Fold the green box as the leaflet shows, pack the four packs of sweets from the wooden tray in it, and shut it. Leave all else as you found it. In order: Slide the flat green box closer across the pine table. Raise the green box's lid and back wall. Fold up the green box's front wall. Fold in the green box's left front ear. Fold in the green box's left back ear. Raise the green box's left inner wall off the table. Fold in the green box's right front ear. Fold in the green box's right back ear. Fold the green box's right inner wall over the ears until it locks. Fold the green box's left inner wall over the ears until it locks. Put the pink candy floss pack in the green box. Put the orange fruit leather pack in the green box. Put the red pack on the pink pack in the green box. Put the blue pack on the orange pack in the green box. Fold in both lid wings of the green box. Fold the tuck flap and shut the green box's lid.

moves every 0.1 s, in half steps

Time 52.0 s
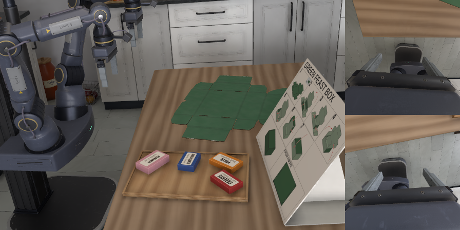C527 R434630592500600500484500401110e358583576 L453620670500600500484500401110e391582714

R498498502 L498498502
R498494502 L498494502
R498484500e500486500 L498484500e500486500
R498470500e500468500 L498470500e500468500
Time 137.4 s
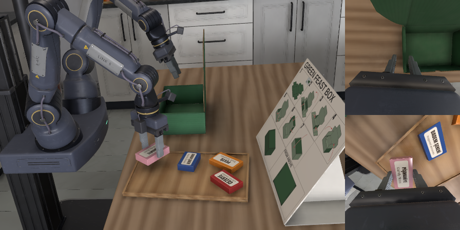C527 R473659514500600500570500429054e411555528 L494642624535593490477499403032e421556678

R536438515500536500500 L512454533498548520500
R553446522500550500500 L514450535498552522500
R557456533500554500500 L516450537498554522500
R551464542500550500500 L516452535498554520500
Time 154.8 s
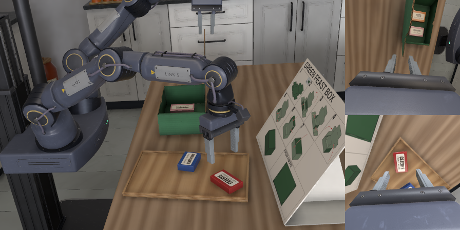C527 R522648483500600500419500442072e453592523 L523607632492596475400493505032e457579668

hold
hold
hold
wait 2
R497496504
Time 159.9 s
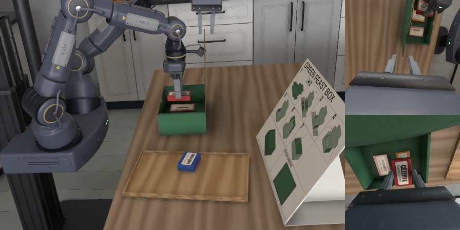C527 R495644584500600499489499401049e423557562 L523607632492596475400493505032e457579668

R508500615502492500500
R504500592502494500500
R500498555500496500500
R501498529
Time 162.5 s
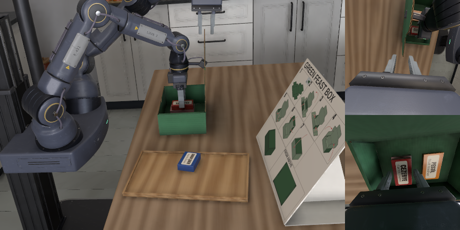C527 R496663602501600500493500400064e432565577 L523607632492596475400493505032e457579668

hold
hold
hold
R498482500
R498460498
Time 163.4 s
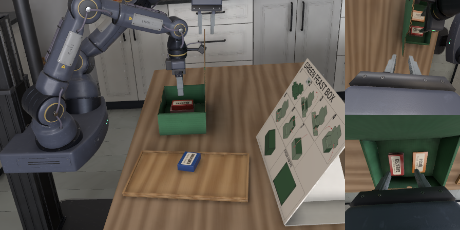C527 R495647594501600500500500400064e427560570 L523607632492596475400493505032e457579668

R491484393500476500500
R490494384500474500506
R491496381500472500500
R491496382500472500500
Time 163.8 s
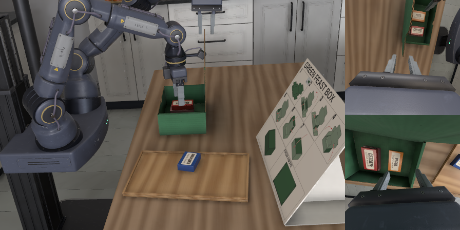C527 R494646569501600500520500402070e423556555 L523607632492596475400493505032e457579668

R492498385500470500500
R496500389500466500500
R499500396498462500500e499504461
R502502401498456500500
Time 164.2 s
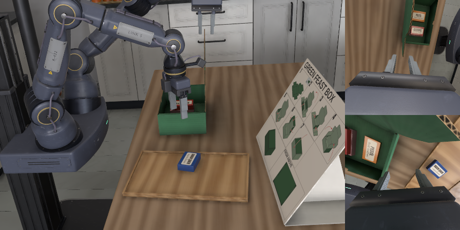C527 R493646545500600500546500411070e421555543 L523607632492596475400493505032e457579668

R507504408498450500500
R510506412500446500500
R511506415500446500500
R511506415498446500500
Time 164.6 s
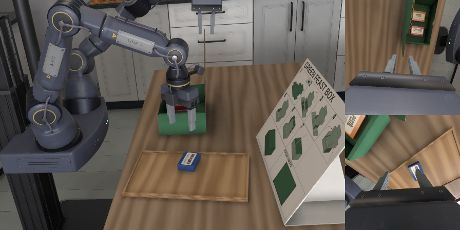C527 R496647525500600500577500436070e423558534 L523607632492596475400493505032e457579668

R513506419498446500500
R511506429500450500500
R506504446500464500500
R502502468500478500500
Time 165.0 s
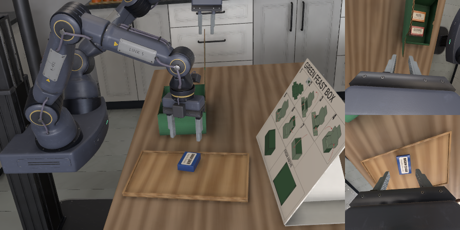C527 R498649511500600500593500463070e426562527 L523607632492596475400493505032e457579668

R501500486
hold
hold
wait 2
R500498502
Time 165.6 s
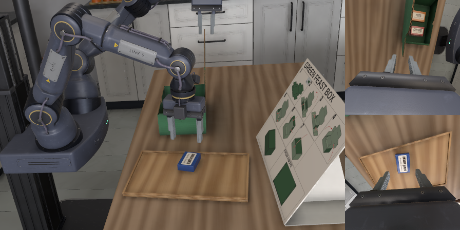C527 R498649510500600500594500466070e426562526 L523607632492596475400493505032e457579668

R499496504
hold
R498498502
hold
hold
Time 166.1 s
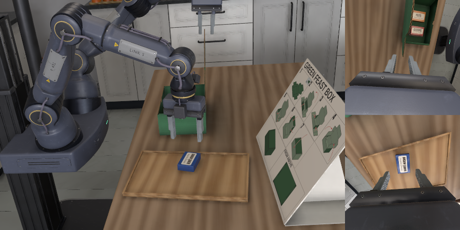C527 R498649511500600500594500466070e427562527 L523607632492596475400493505032e457579668

R500512502
R500530502500498500500
R500552500
R500564500
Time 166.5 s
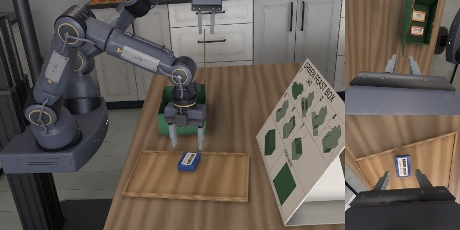C527 R499657511499600500594501467070e429564526 L523607632492596475400493505032e457579668

R500562502
R500552502
R500536502
R498522500
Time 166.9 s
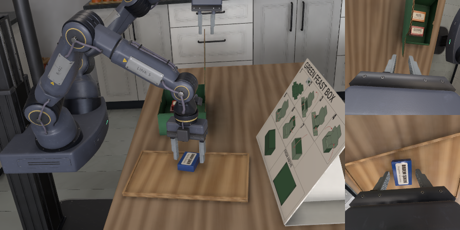C527 R499667511500600500594501467070e433567525 L523607632492596475400493505032e457579668

hold
hold
hold
R500498502498500498477
hold
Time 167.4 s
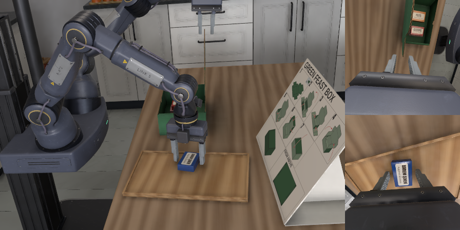C527 R499668511500600500594500467070e434568525 L523607632492596475400493505032e457579668

R498498500500500500500
hold
hold
hold
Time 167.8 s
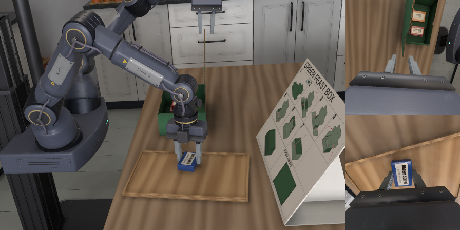C527 R499668511500600500594500467049e434568525 L523607632492596475400493505032e457579668

hold
hold
R498482502
R498464502
R495446503500506500500
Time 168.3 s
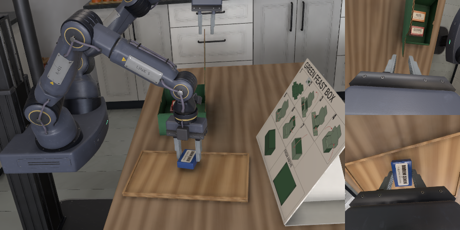C527 R499665511500600500594500467049e432566526 L523607632492596475400493505032e457579668

R493436507500516500500
R488444512500534500500
R481456515500548500500e480480523
R478466518500554500500
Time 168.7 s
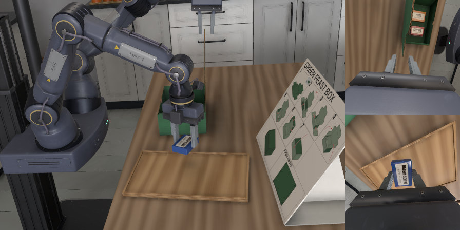C527 R497653513500600500584500446049e427562529 L523607632492596475400493505032e457579668

R478468520500558500500
R480468523500558500500
R481472529500554500500
R484476542500548500500
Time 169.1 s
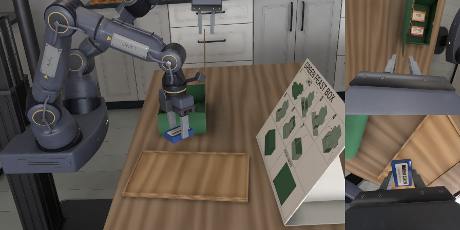C527 R493647518500600500554500416049e421558533 L523607632492596475400493505032e457579667

R487482559500546500500
R496488580500540500500
R501494596500532500500
R503498608500528500500
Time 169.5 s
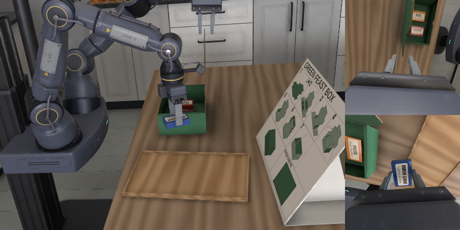C527 R492644535500600500526499403049e419555539 L523607632492596475400493505032e457579667

R505502619502526500500
R506504621502524500500e518502560
R506502621500524500500
R505502619500524500500
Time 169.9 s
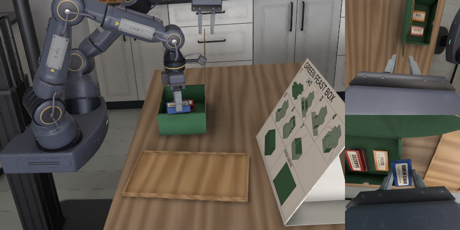C527 R493645558500600500509500400049e421555552 L523607632492596475400493505032e457579668

R505502607500522500500
R504500578502516500500
R501500549502510500500
R498500522
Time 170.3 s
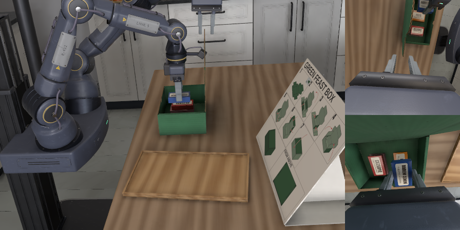C527 R494646579500600500494500400049e424557561 L523607632492596475400493505032e457579668

R499498506500502498500
hold
hold
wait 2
R498500498
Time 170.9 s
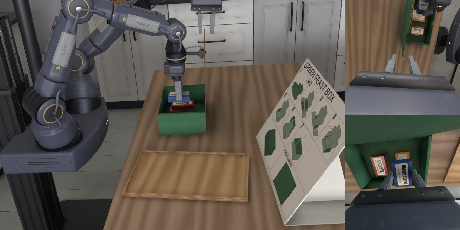C527 R494646580500600500493500400049e424557561 L523607632492596475400493505032e457579668

R499500496
hold
hold
hold
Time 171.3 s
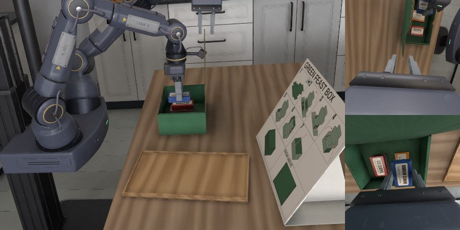C527 R495646580500600500493500400049e424557561 L523607632492596475400493505032e457579668

R498510500
R498526500
R496550499
R496568499
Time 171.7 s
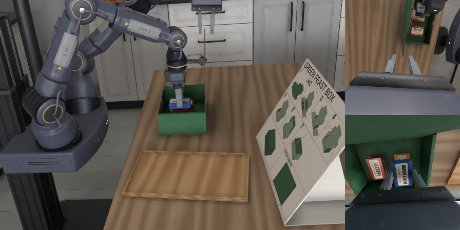C527 R494654580500600500493500400049e426558562 L523607632492596475400493505032e457579668

R498566500
R498552498
R498534500
R498516500500500500515
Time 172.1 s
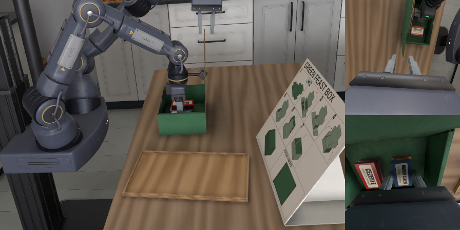C527 R494664580500600500493500400049e431561564 L523607632492596475400493505032e457579668

R498506500
hold
hold
hold
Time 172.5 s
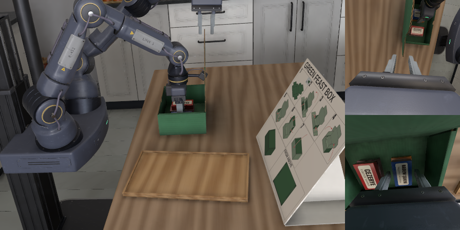C527 R494665580500600500493500400064e431562564 L523607632492596475400493505032e457579668

hold
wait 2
R498482500
R498462498
R499434496500498500500
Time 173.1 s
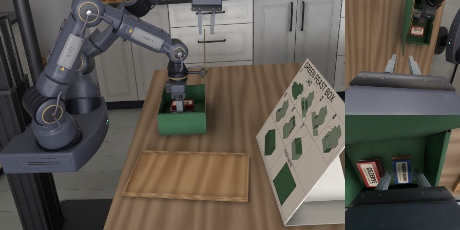C527 R495661580500600500493500400064e430561563 L523607632492596475400493505032e457579668

R497414491502494498493
R495410471505480497500
R496422446509466496484
R495434426511456494500
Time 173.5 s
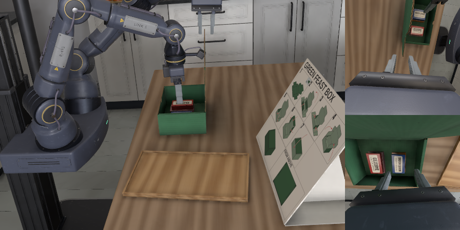C527 R494643574502600504507504400062e422555554 L523607632492596475400493505032e457579668

R495442416513448494478
R495446416513444494500
R497446416514444492495
R503450427512444492500
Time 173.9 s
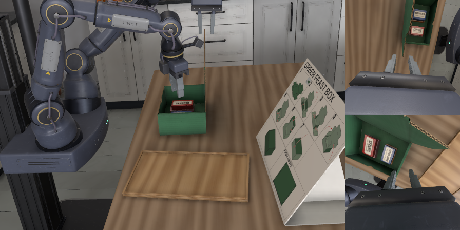C527 R493631555503599515547512412035e416554538 L523607632492596475400493505032e457579668

R511452439510444492500e507508475
R522454457508444491500e523512488
R532456469506442489500 L496500499
R540458481504442489500 L494510497498500498500
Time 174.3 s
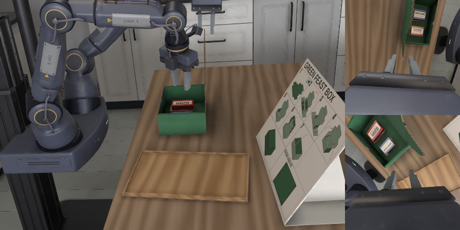C527 R498621545502597523580512441035e419556534 L523607632492596475400493505032e457579668

R545460490502444488497 L491520496499500496500
R548462494502444488500 L487526496499498494500
R547464496502444488500 L487524494499498494500
R543478508502456490500 L491514496
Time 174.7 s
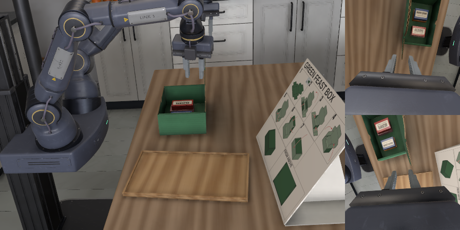C527 R509612543500597525598505480032e431563534 L521612631496597474400497504032e453577675

R537492521501472492500
R526504527501486496500
R516508525
R507504516
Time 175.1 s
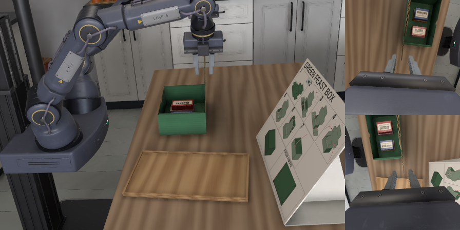C527 R515613547499597526600502493032e438568536 L520613630496596474400498504032e453576675

hold
hold
hold
hold
R495512503500502500500 L496510497500498500500
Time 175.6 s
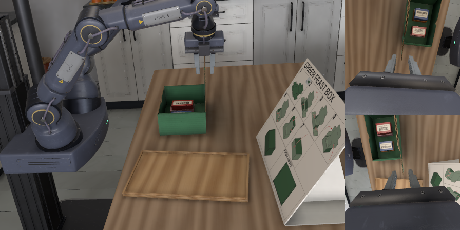C527 R516613548500597526600502493032e438568536 L520613630496596474400497504032e453576675

R495524507500504500495 L495522493500494500494
R496530509 L496532491
R498534510500502500490 L496536491500498500489
R498536510 L496534491500498500500
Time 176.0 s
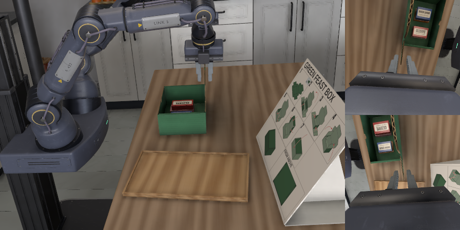C527 R516620550500597526600503491022e437567536 L520621629497597474400497501021e452577677

R498532510 L497530491
R497520506 L497520493
R497512504 L497512495
hold
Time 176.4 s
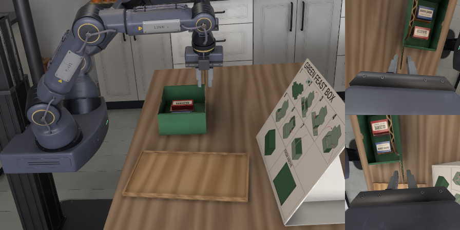C527 R515625551500597526600503491022e437566536 L520625627497597474400497501021e452577678

L498500500
hold
R498498500500500500478 L498500500500500500479
hold
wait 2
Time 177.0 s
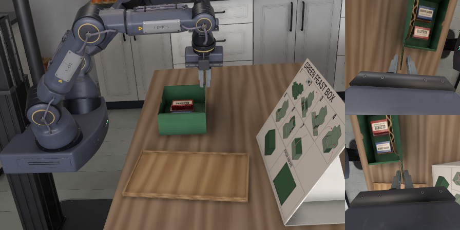C527 R515625551500597526600503491003e437567536 L520625627497597474400497501014e452577678

hold
hold
hold
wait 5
Re503500509
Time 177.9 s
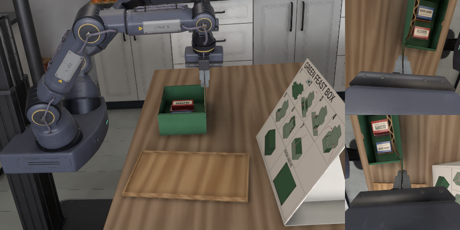C527 R515625551499597526600503491002e437567536 L520625627497597474400497501002e452577678

hold
Re503498519 L498498500
Le506506503
R496500501500506498500e497496516 L496498499500494498500
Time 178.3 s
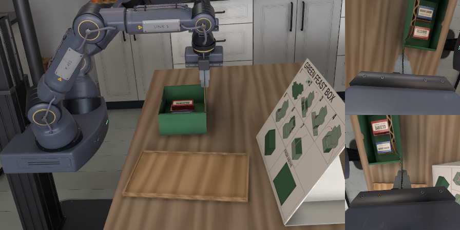C527 R515625551500597526600503491002e437566539 L520625627497597474400497501002e452578679

R494500501500514498500e490492510 L494498499500486498500
R489500504500528500500 L490498498500474500500
R487500506500540500500 L487496496502462500500
R484500507498544500500 L483496495502456500500
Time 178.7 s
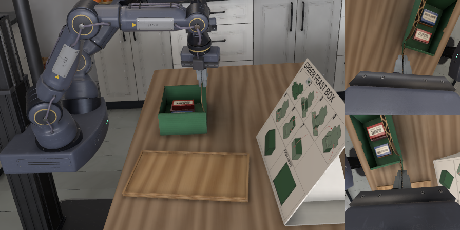C527 R514625552504597525597502476002e432562541 L519625627501597474401498486002e448575680

R484500509498548500500 L481498492502454500500
R484500511498550500500 L481498491500452500500
R484500511500550500500 L482498489500452498500
R483500513500550498500 L482498487500452498500
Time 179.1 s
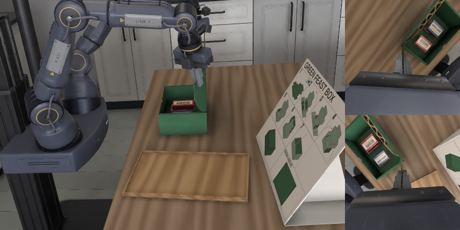C527 R510625553514597521579502439002e424557543 L515625626512597478414499448002e441568680

R483500513498550498500 L482498487500452498500
R483500515501550496500 L480498486500450498500
R483502515501548496500 L480498484499452496500
R483502515501548494500 L480500484497452493500
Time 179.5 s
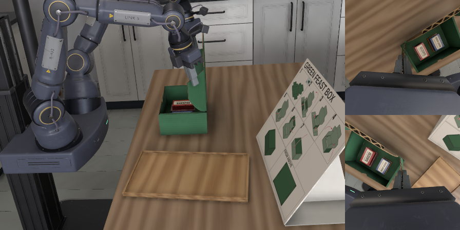C527 R508625556522596515556500417002e417553545 L512625624520596483435500424002e435563678

R483504515502548490500 L480502484496452491500
R483506517504548489500 L480504484494454489500
R483506517504548487500e464486522 L480504484494454487500
R481508517505546485500e463488526 L479506484492454486500
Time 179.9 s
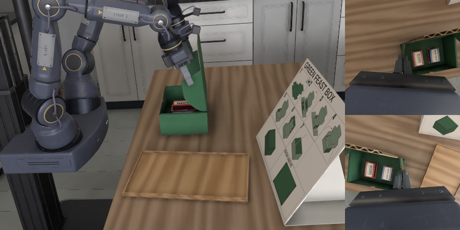C527 R504626560535594504518498402002e408550549 L507626620534593491471502404002e428558675

R481508517507544485500 L478506486491456484500
R479510516506540481500 L476508487491460480500
R477514514505534474500 L475512489490468476500
R470522509504524466500 L470520495492478466500
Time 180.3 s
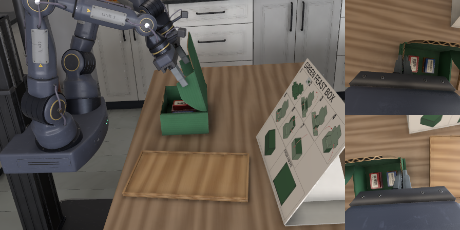C527 R500628563547588496490501400002e399548554 L503628618548588498497499400002e421554673

R466530506501514460500 L466526498493486458500
R465534504498506457500 L465530502496494457500
R467536500495500460500 L469532504499502459500
R472538499493496460500 L473536505502504458500
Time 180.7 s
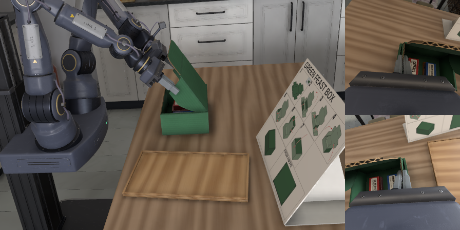C527 R493635564575566493484507401002e387549570 L496635618575566498503494400002e415552671

R476540500493496458500e503564675 L477538504502504458500
R480542498493498458500e533584667 L481538503501502460500
R482542497491498458500e557610657 L486540501502502458500
R487536496492498464500e561612625 L488534498500502465500
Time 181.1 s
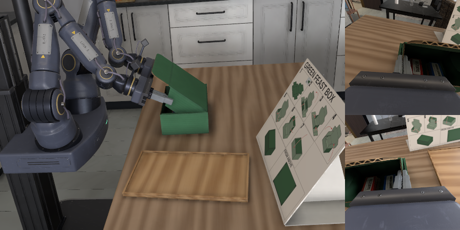C527 R488644564592538493490506401002e393567606 L491644619593537496498496400002e429556661

R491524496494500475500e547590580 L490522498498502475500
R494514497497500485500 L492510499499500486500
hold
R498502500500502498500 L498498498500500500500
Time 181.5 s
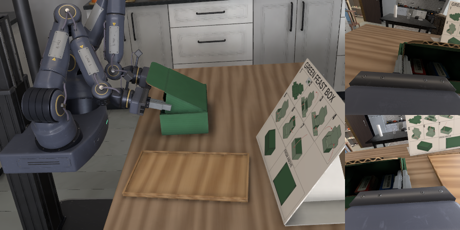C527 R487647564596526493492504400002e400580617 L490648619597525496497495400002e440562653

hold
R500500500
R500500500500500500518 L498498500500500500518
hold
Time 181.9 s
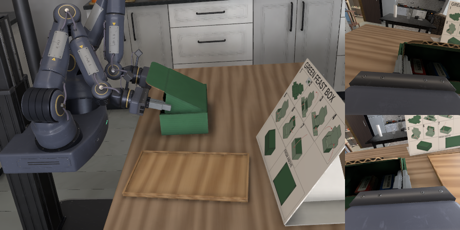C527 R487647564596526493491505401002e399579617 L490648619597526495496496400002e440562653

hold
R500498500
hold
hold
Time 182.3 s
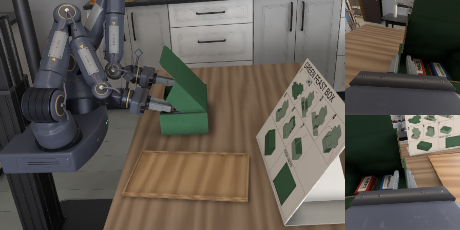C527 R487647564596526492491505401020e399579617 L490647619597526495496496400020e440561653

R496496499 L496498499500500502500
R490494500499500506500 L490494500501502506500
R480486500497498514500 L479486502504502513500
R467478500498496520500 L467476504506502521500
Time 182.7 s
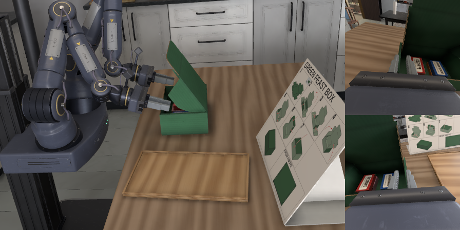C527 R485646564595531493491503400020e395574613 L488646619595531495496496400020e435558657

R468482498498498520500 L458468507511506526500
L457460513517512528500
R496498499 L468466510516514521500
L483482503
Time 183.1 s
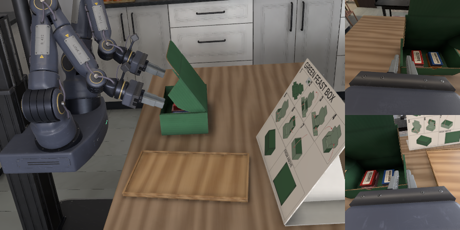C527 R481644564592539493492502400020e387565605 L480639621587548493488506401020e410551672

R500498498500500500500 L496496499502502502500
L500500498
R498500500
R498500500500498502500 L498494502504502503500
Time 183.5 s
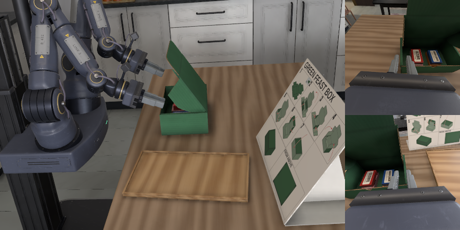C527 R481644564592539493492502400020e386565605 L480638621587549492487506401020e409551673

R498500498 L495486505508506503500
R499500496499494506495 L490474510515512507500
R499502494498492510500 L485462518522520512500
R499502492500490510491 L481454517528524513500
